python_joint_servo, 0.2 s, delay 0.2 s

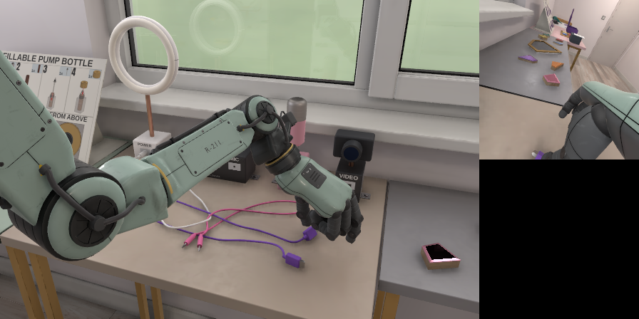R joints -40 17 79 -37 -81 94, 600 287 45, 19 18 -96, 68 -73 0, 47, tips 19 11 149, 19 101 150, 8 52 90, -13 48 79. Torso joints 707. Base. Camera 313 -322 514, 17 88 -44, 98 -19 -1
arm.servo_j([-0.706, 0.293, 1.384, -0.640, -1.415, 1.633])
arm.gripper.move(0.047)
arm.move_thumb(0.019, 0.011, 0.149)
arm.move_index(0.019, 0.101, 0.150)
arm.move_middle(0.008, 0.052, 0.090)
arm.move_ring(-0.013, 0.048, 0.079)
torso.move(0.707)
base.move(0.000, 0.000, 0.000)

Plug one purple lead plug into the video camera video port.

arm.servo_j([-0.709, 0.321, 1.330, -0.665, -1.472, 1.729])
arm.move_thumb(0.019, 0.011, 0.148)
arm.move_middle(0.008, 0.052, 0.089)
arm.move_ring(-0.013, 0.048, 0.080)
